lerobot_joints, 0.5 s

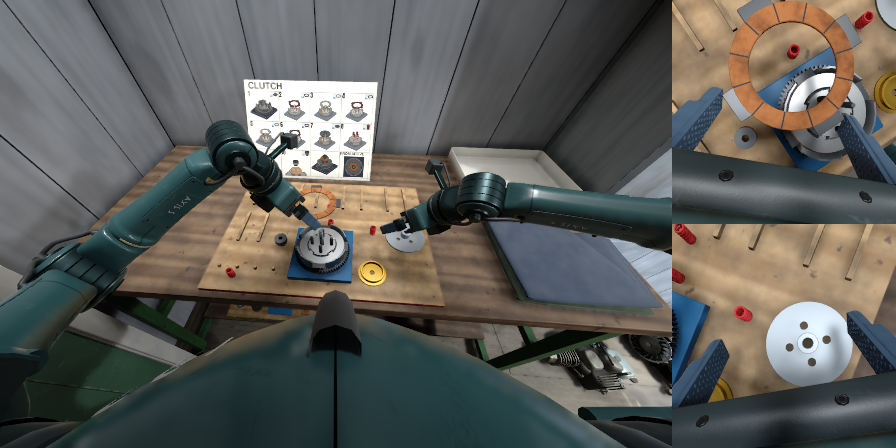R joints 79 59 -95 121 -126 53 45, 477 -170 87, 50 28 -82, 48 -88 -1, 110. L joints 52 33 -48 114 -121 93 13, 467 84 135, 29 -32 -90, -75 -66 0, 107. Torso joints 371. Base. Head 0 49. Camera 107 0 496, 66 0 -75, 0 -100 0
{"right_j1.pos": 79.2, "right_j2.pos": 58.7, "right_j3.pos": -95.2, "right_j4.pos": 120.9, "right_j5.pos": -126.0, "right_j6.pos": 53.1, "right_j7.pos": 44.9, "right_grip.pos": 100, "left_j1.pos": 51.8, "left_j2.pos": 32.7, "left_j3.pos": -48.1, "left_j4.pos": 114.0, "left_j5.pos": -120.6, "left_j6.pos": 92.6, "left_j7.pos": 13.1, "left_grip.pos": 98, "t1.pos": 371.1, "forward.pos": 0.0, "left.pos": 0.0, "turn_left.pos": 0.0, "pan.pos": -0.1, "tilt.pos": 48.8}

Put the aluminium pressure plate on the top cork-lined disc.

{"right_j1.pos": 77.2, "right_j2.pos": 60.5, "right_j3.pos": -97.2, "right_j4.pos": 117.8, "right_j5.pos": -126.6, "right_j6.pos": 48.0, "right_j7.pos": 41.4, "right_grip.pos": 100, "left_j1.pos": 48.0, "left_j2.pos": 33.3, "left_j3.pos": -49.6, "left_j4.pos": 127.8, "left_j5.pos": -122.8, "left_j6.pos": 97.0, "left_j7.pos": 23.6, "left_grip.pos": 89, "t1.pos": 371.3, "forward.pos": -0.1, "left.pos": 0.0, "turn_left.pos": 0.0, "pan.pos": 0.0, "tilt.pos": 48.8}
